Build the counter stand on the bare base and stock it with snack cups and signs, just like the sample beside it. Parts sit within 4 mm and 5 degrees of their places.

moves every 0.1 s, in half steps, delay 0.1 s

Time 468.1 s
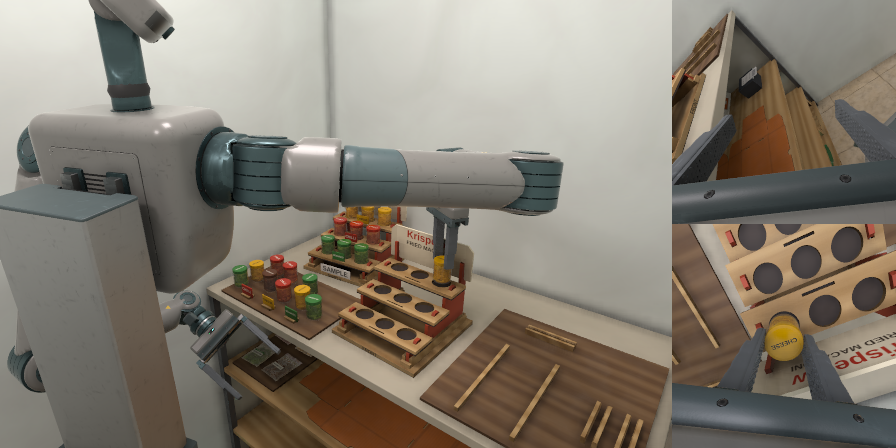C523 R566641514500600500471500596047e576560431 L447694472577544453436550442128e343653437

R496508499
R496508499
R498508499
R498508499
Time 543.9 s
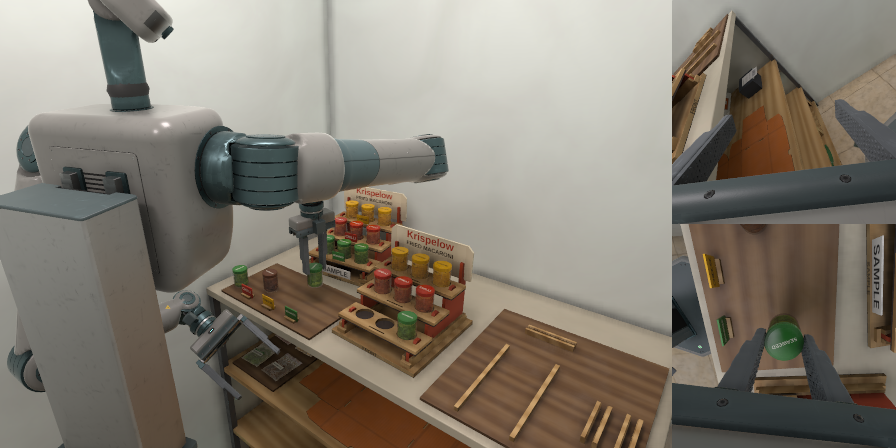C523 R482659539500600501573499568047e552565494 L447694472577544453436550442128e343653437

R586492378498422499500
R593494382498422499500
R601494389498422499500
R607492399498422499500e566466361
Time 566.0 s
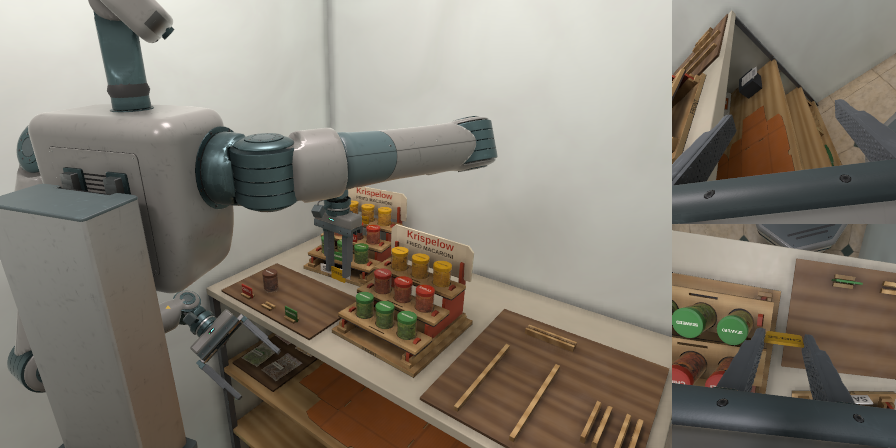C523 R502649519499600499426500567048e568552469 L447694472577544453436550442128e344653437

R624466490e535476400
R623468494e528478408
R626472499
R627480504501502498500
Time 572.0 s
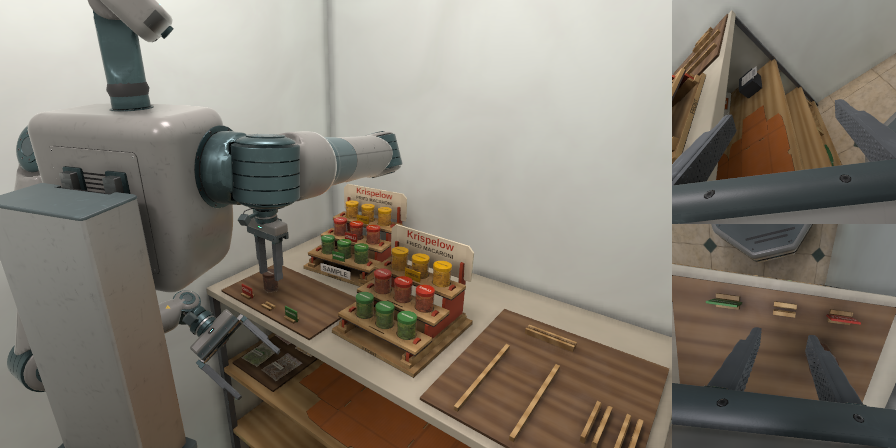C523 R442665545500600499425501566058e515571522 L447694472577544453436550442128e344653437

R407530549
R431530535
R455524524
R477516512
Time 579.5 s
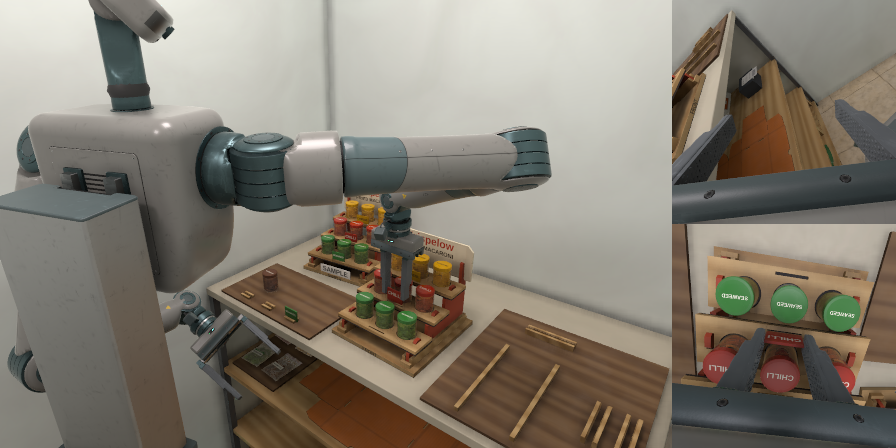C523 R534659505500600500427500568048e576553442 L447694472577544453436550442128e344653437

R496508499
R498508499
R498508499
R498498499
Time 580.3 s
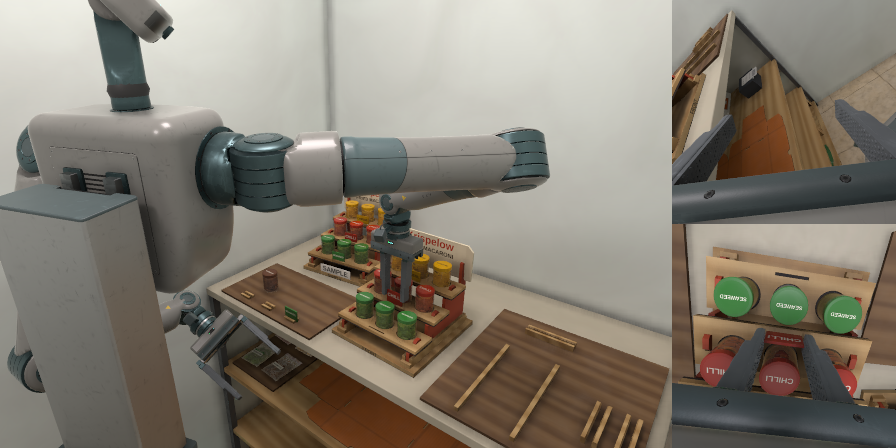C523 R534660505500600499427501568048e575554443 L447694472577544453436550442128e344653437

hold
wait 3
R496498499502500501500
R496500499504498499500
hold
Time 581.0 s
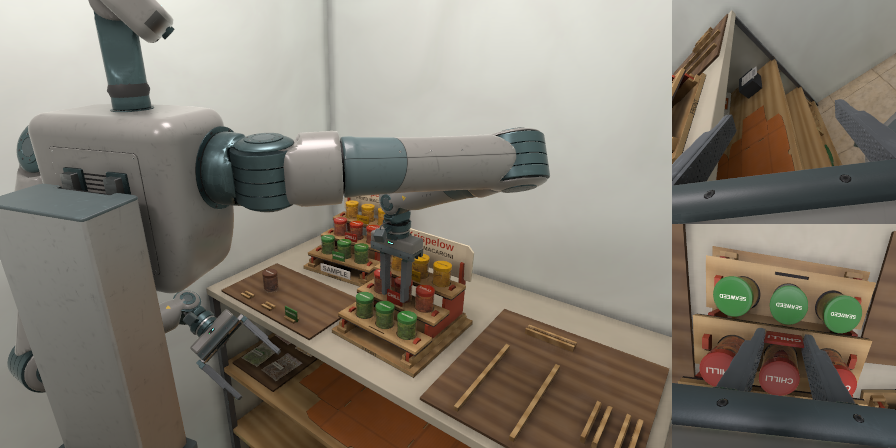C523 R533660505500600500427500568048e575554443 L447694472577544453436550442128e344653437

R499500497
R499502497
R498504499
R498506499
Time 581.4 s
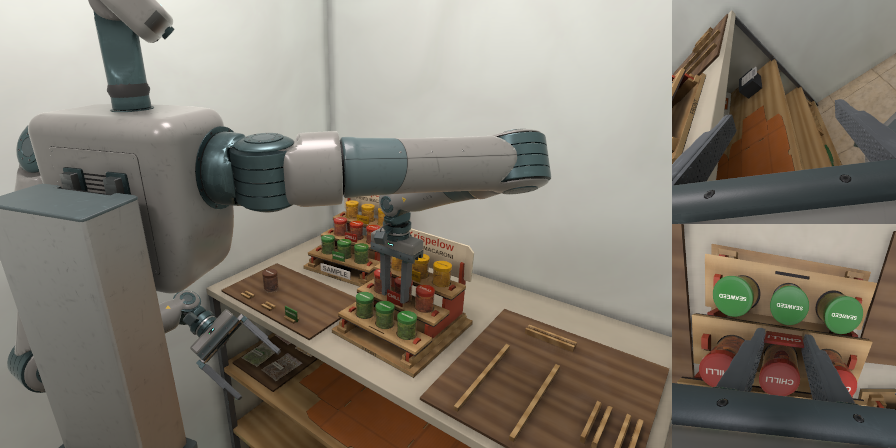C523 R534661505500600501426500567048e576555442 L447694472577544453436550442128e344653437

R498506499
R498504499
hold
hold
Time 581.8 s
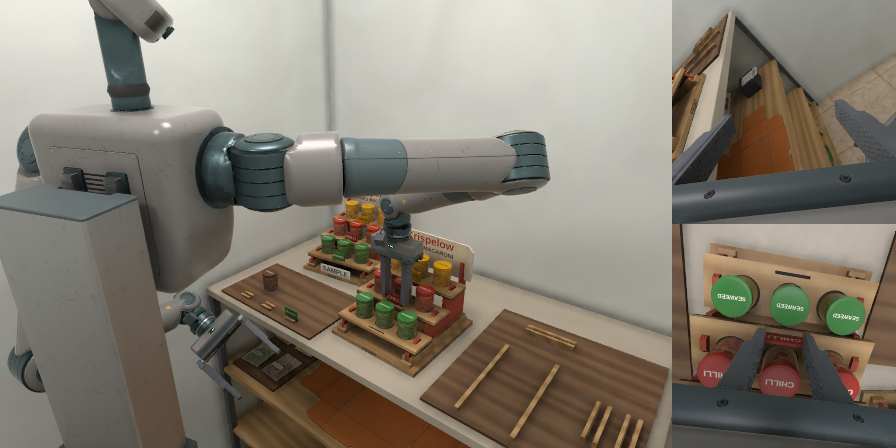C523 R534662505500600501426500567048e575555443 L447694472577544453436550442128e344653437

R498498499500500500510
R498496499
R498494499
R496492499
R496488499
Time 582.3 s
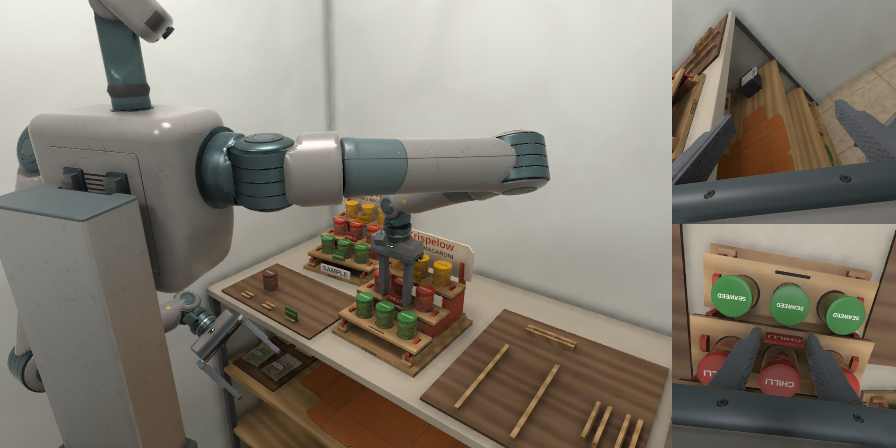C523 R534662505500600501426500567058e576555442 L447694472577544453436550442128e344653437

R496474499
R494460498
R480454502
R458458508
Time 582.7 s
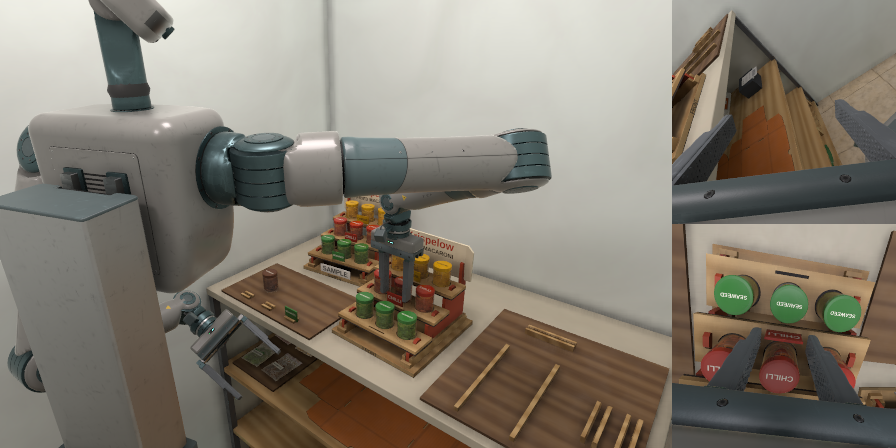C523 R533658505500600501426500567058e576553441 L447694472577544453436550442128e344653437

R424474516
R394490524e481498595
R374508530e469508622
R365518531e462518631
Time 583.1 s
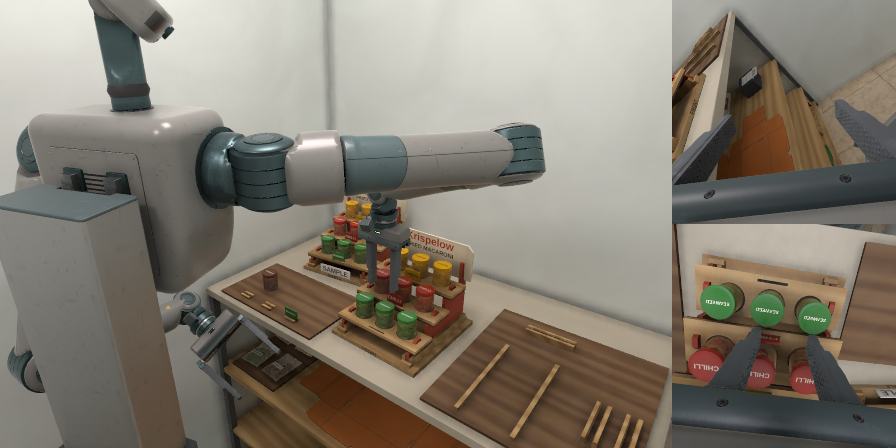C523 R520654508500600501426500567058e573552455 L447694472577544453436550442128e344653437

R363524529499498502500e451528631
R365524530
R366526528
R365528530500498500500
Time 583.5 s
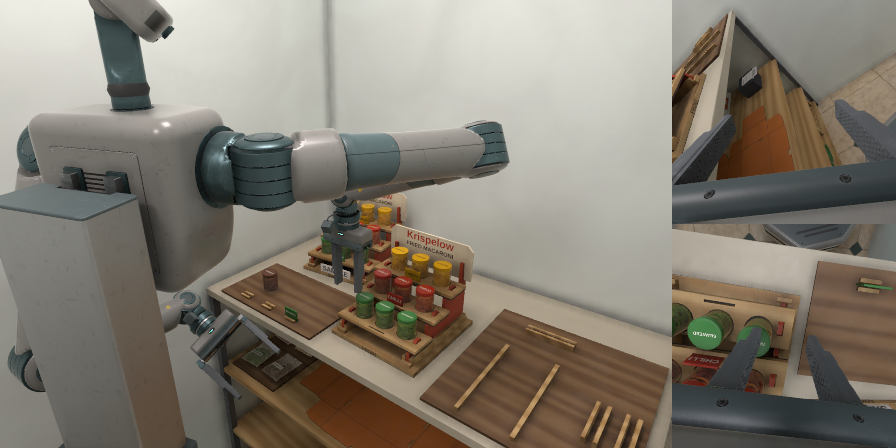C523 R498658514500600500426500567058e563558478 L447694472577544453436550442128e344653437

R365530530e414546622
R369534531e408546614
R379540525499498502500e412546596
R395544522
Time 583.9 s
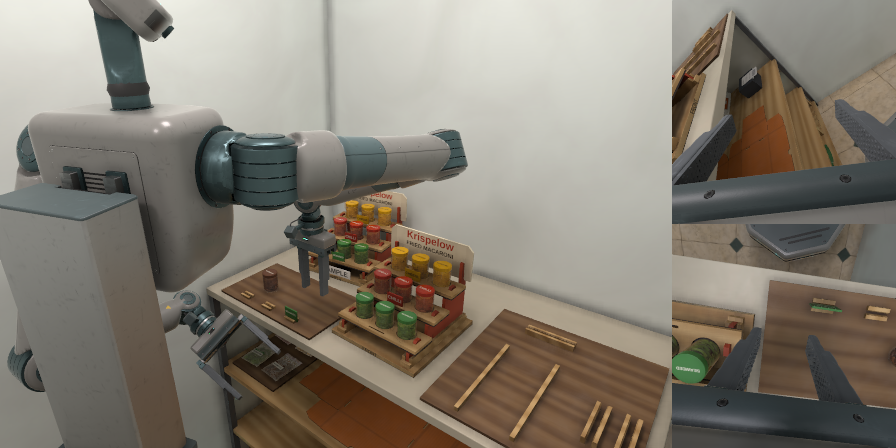C523 R475664519501600500425501566058e548566499 L447694472577544453436550442128e344653437

R426544515
R456538507
R480524502
hold
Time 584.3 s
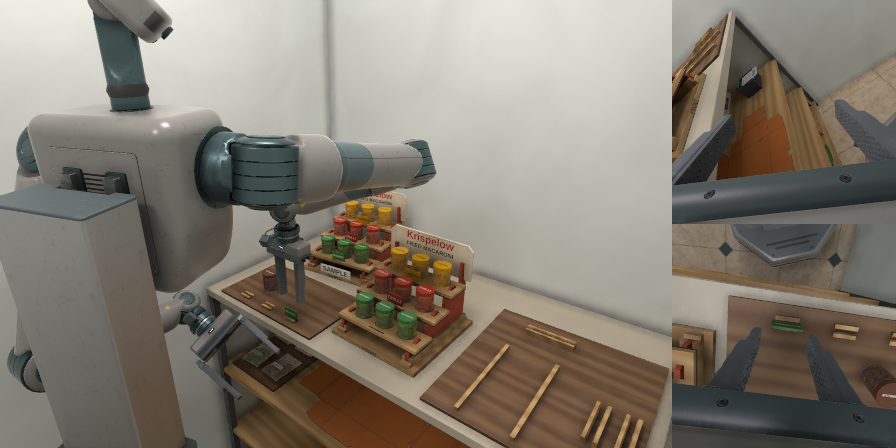C523 R463671522500600499425501566058e539573505 L447694472577544453436550442128e344653437

R498502499
hold
hold
hold
hold
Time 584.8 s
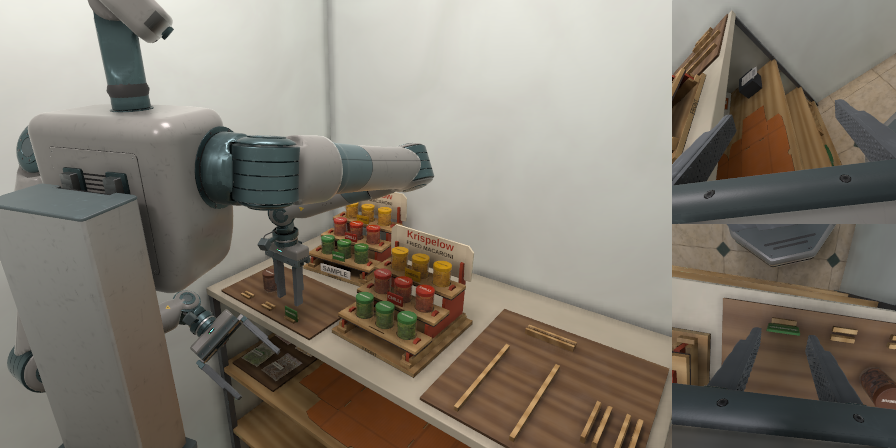C523 R462672522500600500425500566058e539573505 L447694472577544453436550442128e344653437

R501498498
hold
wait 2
R499512497
R499526497
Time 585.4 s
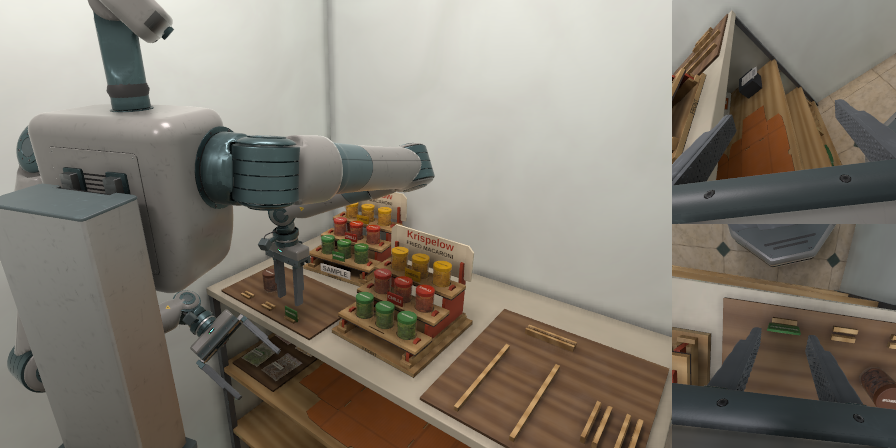C523 R463672522500600500425500566058e539574505 L447694472577544453436550442128e344653437

R499542496
R499548496
R499544497
R497534497
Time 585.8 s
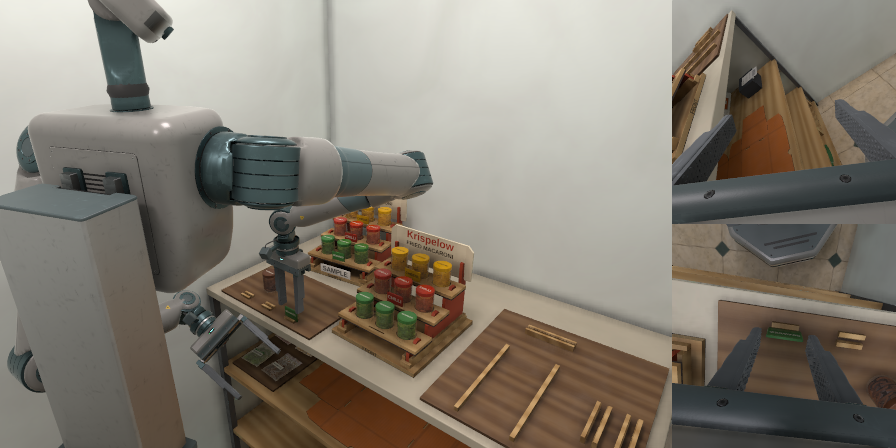C523 R463680522500600499425500566058e538579504 L447694472577544453436550442128e344653437

R496518499
hold
hold
R501500498
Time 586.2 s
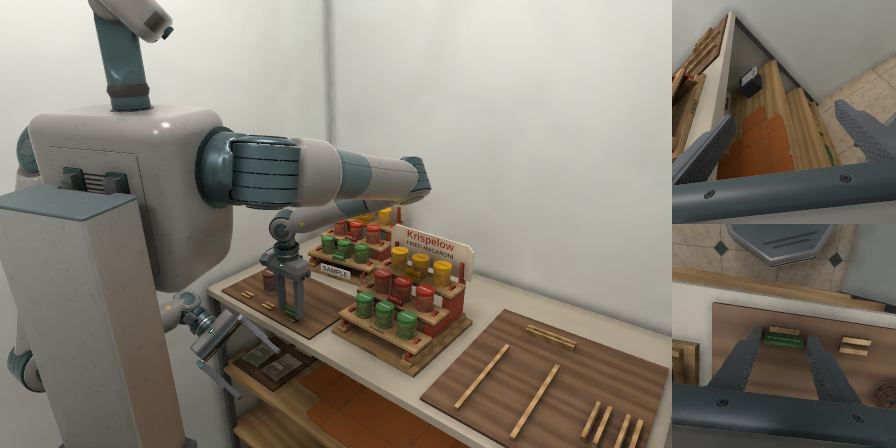C523 R462683522500600500425500566058e538581504 L447694472577544453436550442128e344653437

hold
hold
R499498497
R499498497500500500482
hold
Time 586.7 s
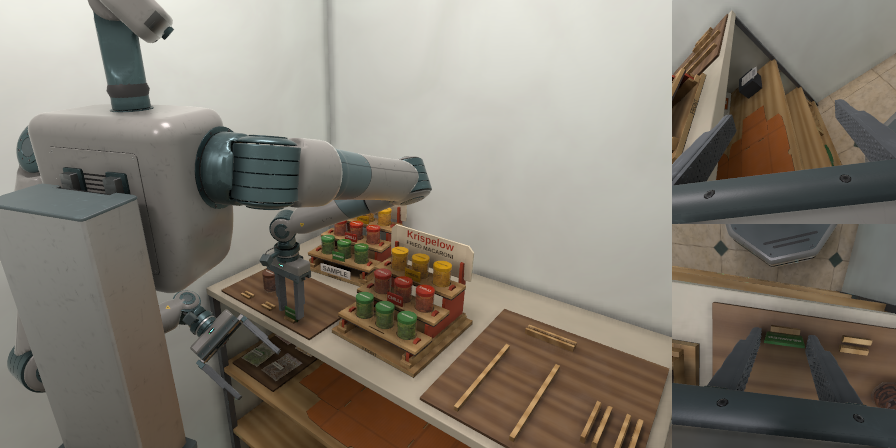C523 R463683522500600500425500566057e538581504 L447694472577544453436550442128e344653437

hold
hold
R498490499
R498474499500500500490
R506454495
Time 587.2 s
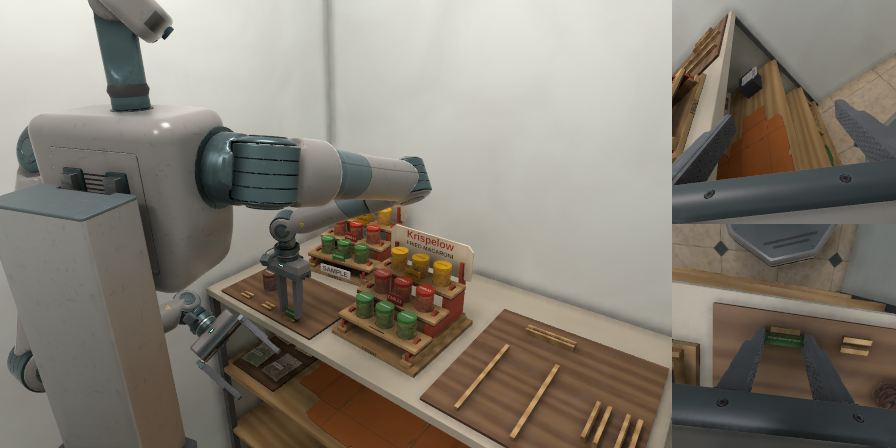C523 R462682522500600500425500566048e538580504 L447694472577544453436550442128e344653437

R521438486
R548434473
R579440455500502500500e573442441
R601452445
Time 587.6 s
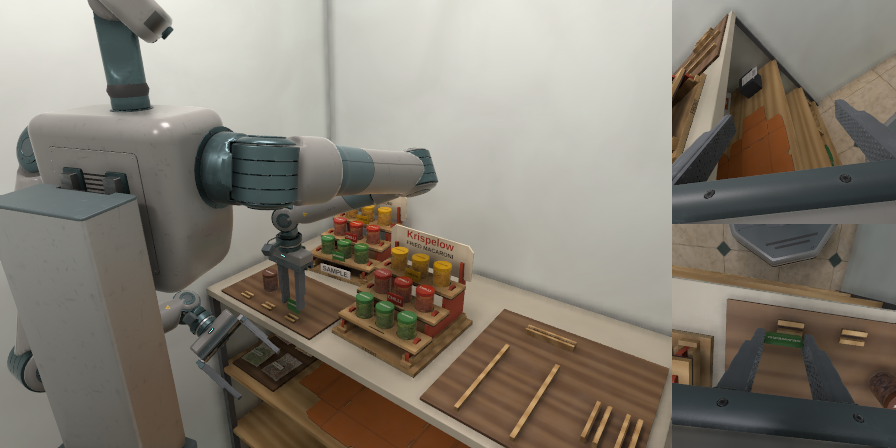C523 R467672519500600500425500566048e546572499 L447694472577544453436550442128e344653437

R612462436
R614468435
R614468435499502497500
R614468437e578454369
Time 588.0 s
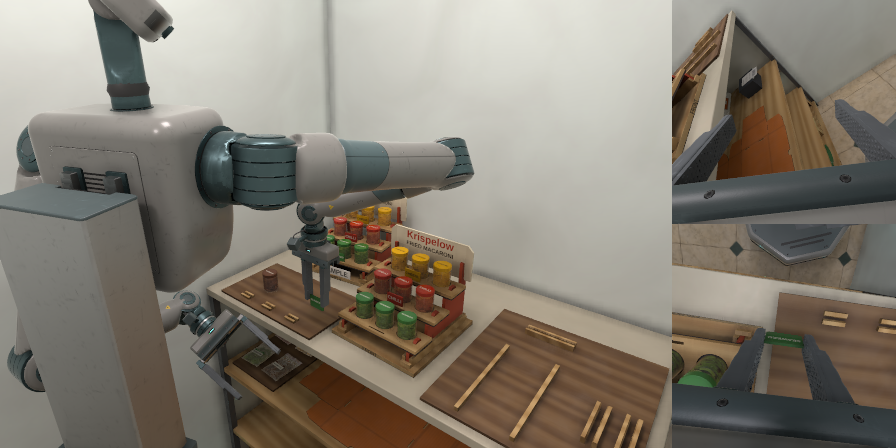C523 R487666509499600500425499566048e562564479 L447694472577544453436550442128e344653437

R614468437e567454364
R612472436501502498500e559456355
R611478438
R597498444501502498500
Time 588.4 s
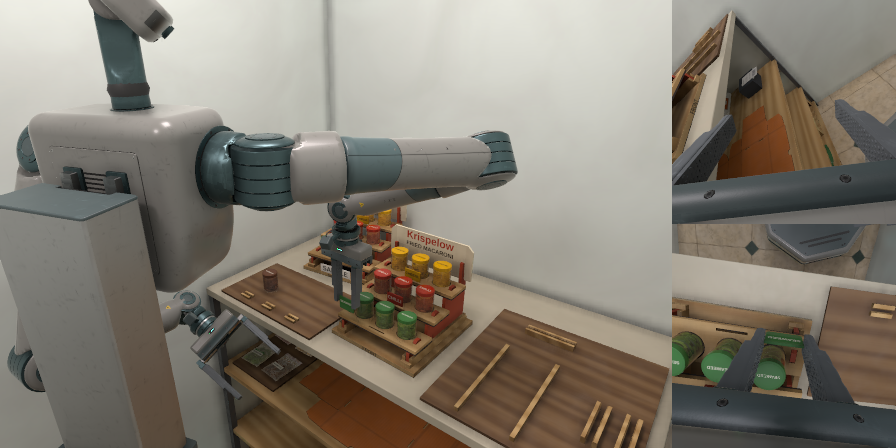C523 R507661498500600500426500567048e573557454 L447694472577544453436550442128e344653437

R576524458e519518397
R549544471e509532436
R524548484
R508536494
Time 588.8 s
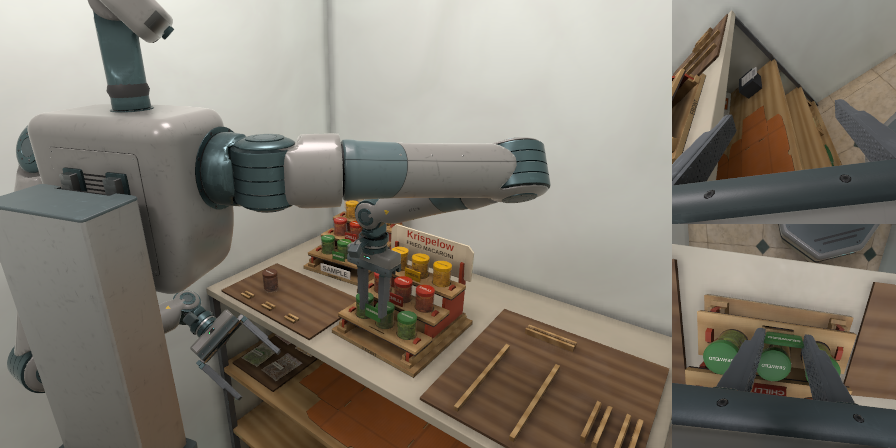C523 R520665491500600500426500568048e576560440 L447694472577544453436550442128e344653437

hold
R498506499
hold
hold
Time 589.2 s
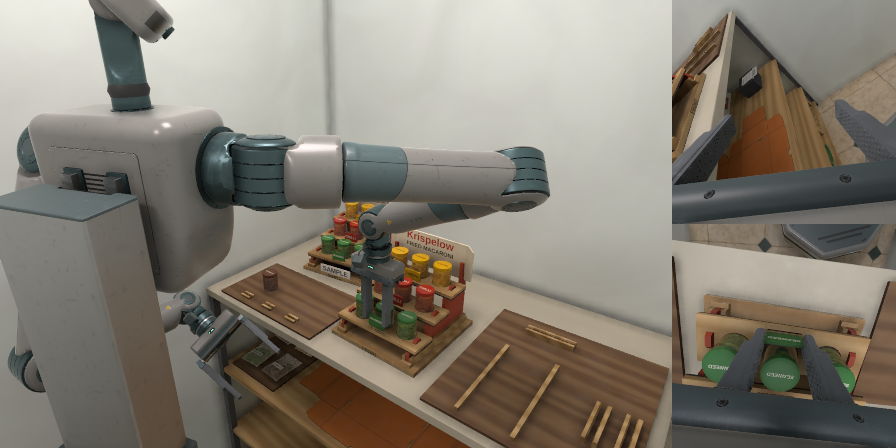C523 R521669490500600500426500568048e575562440 L447694472577544453436550442128e344653437

hold
R496500499
R496502499499500502500
R494504498
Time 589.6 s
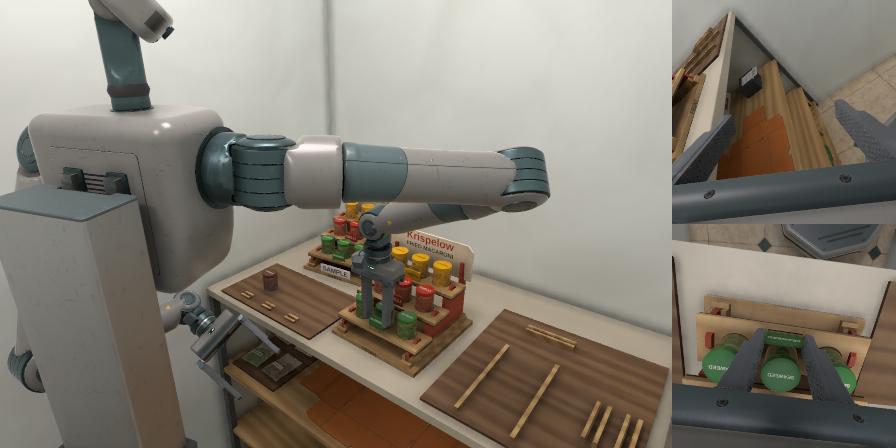C523 R520669490500600500426500568048e575562440 L447694472577544453436550442128e344653437

R496506499
R496508499
R498508499
R498508499
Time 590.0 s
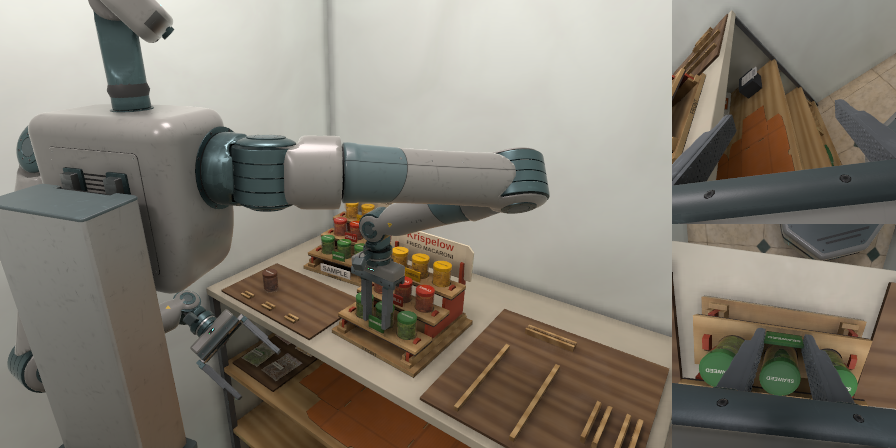C523 R520671490499600500426500568048e575563441 L447694472577544453436550442128e344653437

R496508499
R496508499
hold
hold
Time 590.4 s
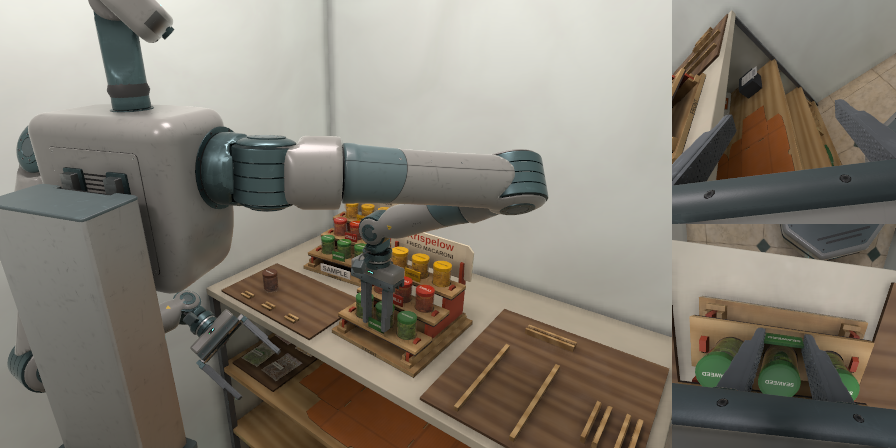C523 R520672490500600500426500568048e575563441 L447694472577544453436550442128e344653437

R498498499
hold
hold
hold
hold
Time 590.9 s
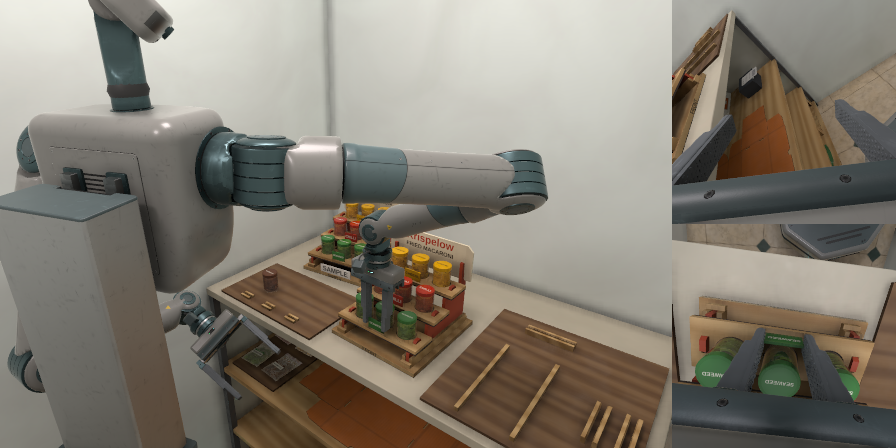C523 R520672491499600500426500568048e575563441 L447694472577544453436550442128e344653437

hold
R497496497500500500510
R497494497
R499490497
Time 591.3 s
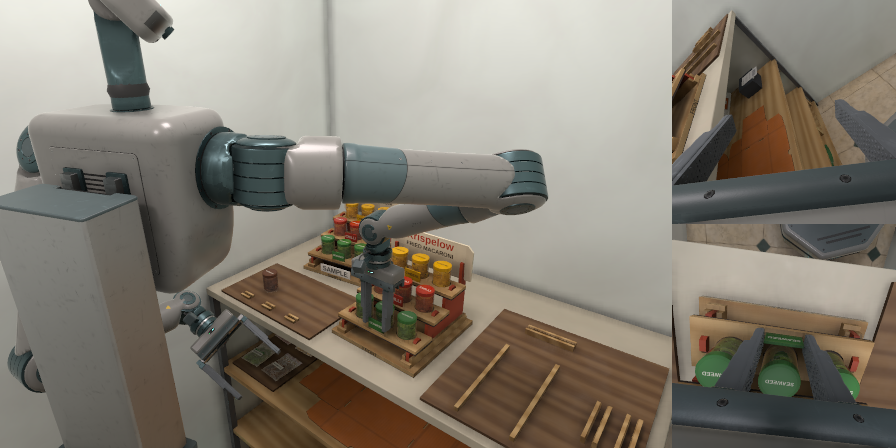C523 R520672490499600500426500568058e575563441 L447694472577544453436550442128e344653437

R498486499
R498474499
R497456501
R502426507
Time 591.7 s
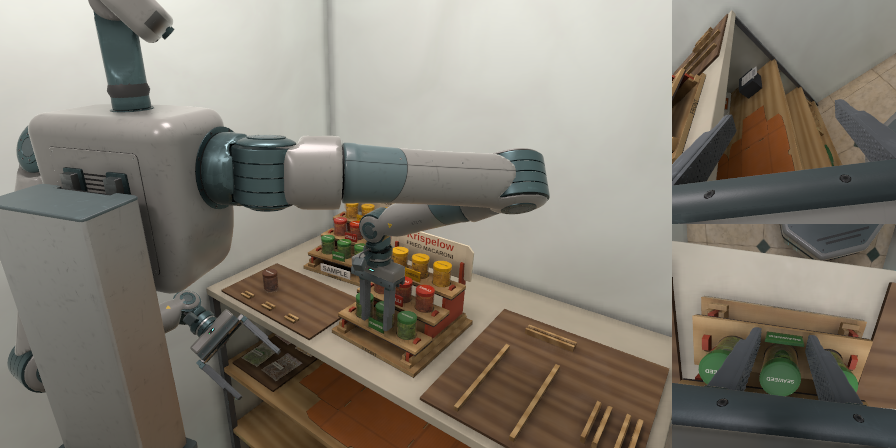C523 R520669490499600500427500568058e576562439 L447694472577544453436550442128e344653437

R510400514
R521384525
R529380534498500499500e503442482 Le503500499
R535382542e501440490
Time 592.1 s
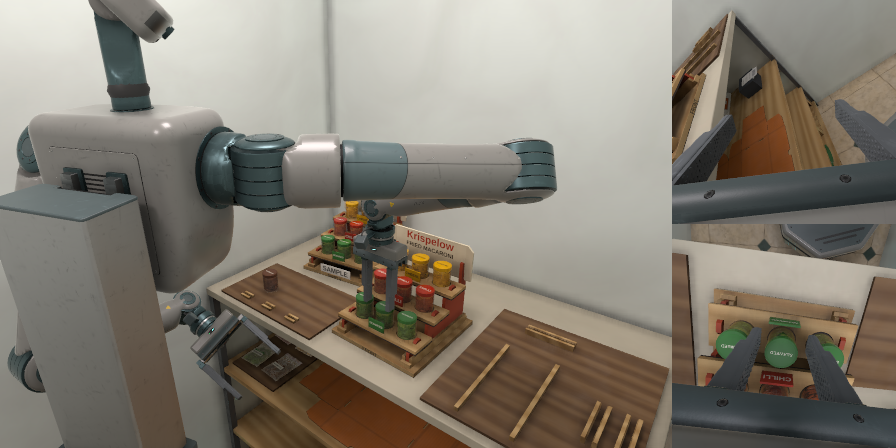C523 R523653493499600500426499568058e576553434 L447694472577544453436550442128e344653437

R536386545
R532400539
R525420533
R518450522
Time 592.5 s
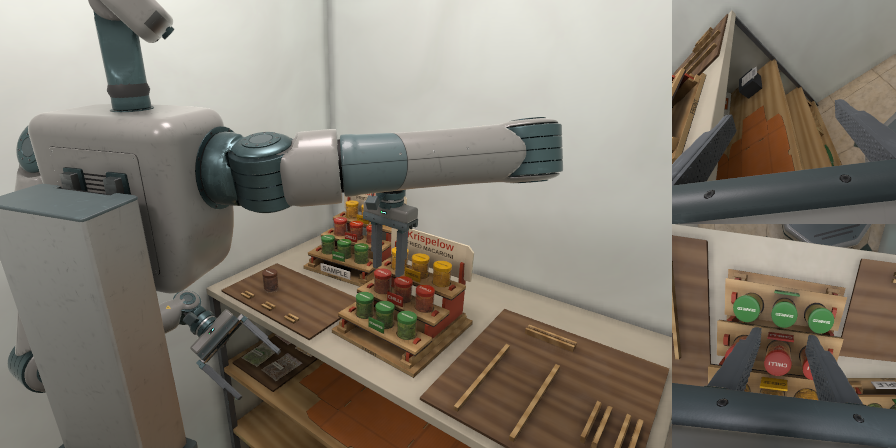C523 R529634501499600499427500568058e576545433 L447694472577544453436550442128e344653437

R512476516
R506492508
hold
R498498499
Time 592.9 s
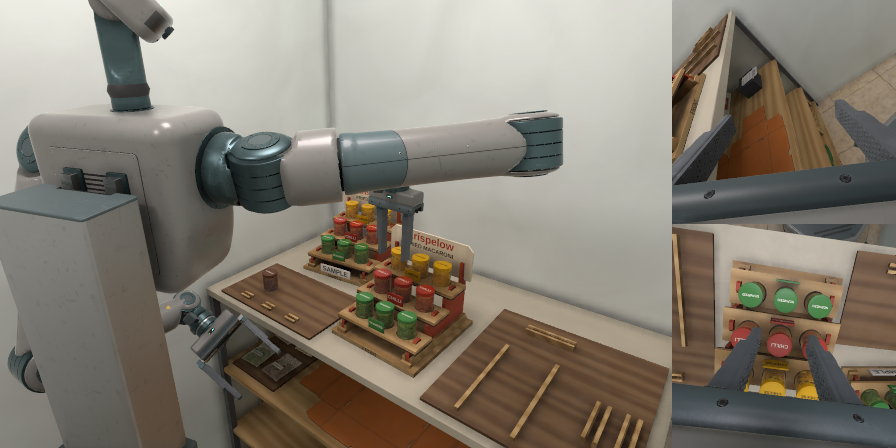C523 R532630504499600499426500568058e576544434 L447694472577544453436550442128e344653437

hold
hold
hold
hold
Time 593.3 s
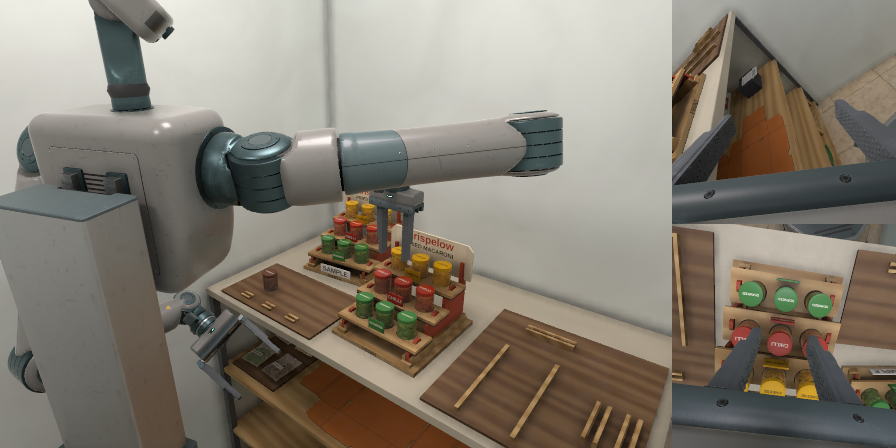C523 R532630504499600499427500568058e576544434 L447694472577544453436550442128e344653437

R496498499
hold
hold
hold
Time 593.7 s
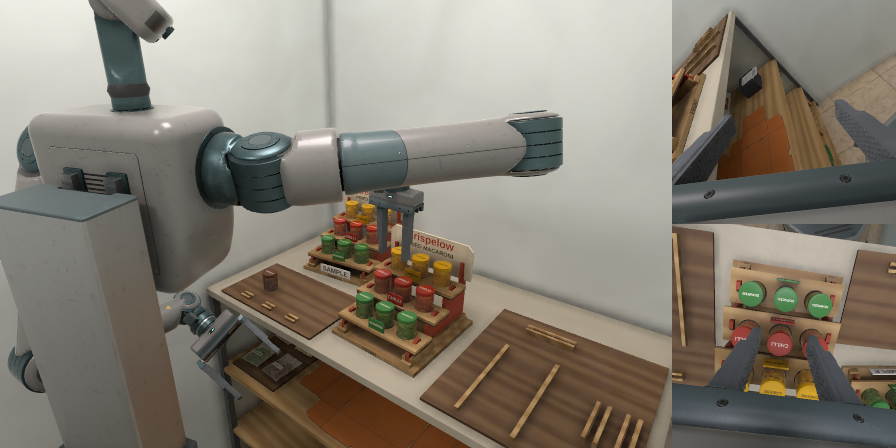C523 R532630504499600499427500568058e576544434 L447694472577544453436550442128e344653437

hold
hold
hold
hold
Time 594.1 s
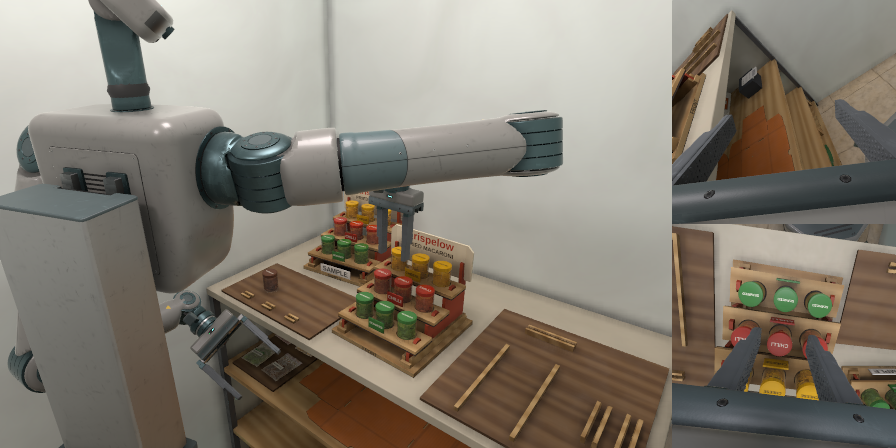C523 R532630504499600499427500568058e576544434 L447694472577544453436550442128e344653437

done
